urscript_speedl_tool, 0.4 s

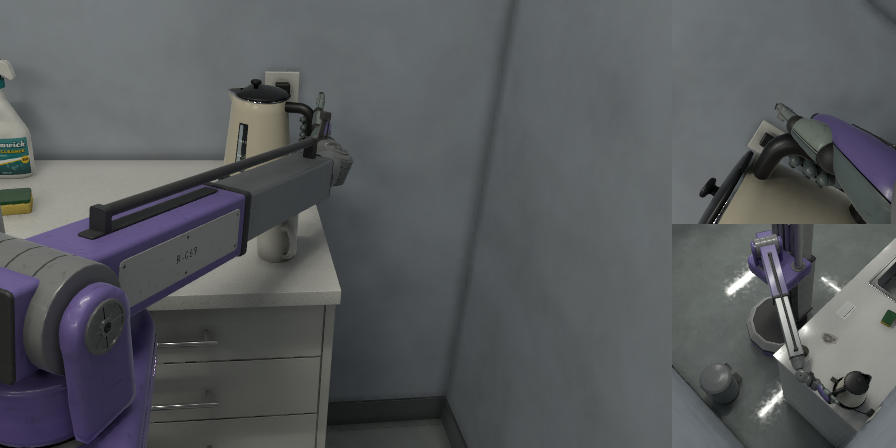R -68 498 1503, -81 -13 57, 57 6 82, 0, tips 65 96 79, 21 36 76, 5 32 68, -11 30 66, -28 40 71. Camera 1585, 3 45 89, 100 -6 0

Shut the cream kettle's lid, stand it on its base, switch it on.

speedl(in_tool([0.001, 0.001, 0.000, 0.00, 0.01, 0.01]), a=5)
rq_move(255)
set_thumb([0.000, 0.000, 0.000])
set_index([0.000, 0.000, 0.000])
set_middle([0.000, 0.000, 0.000])
set_ring([0.000, 0.000, 0.000])
set_little([0.000, 0.000, 0.000])
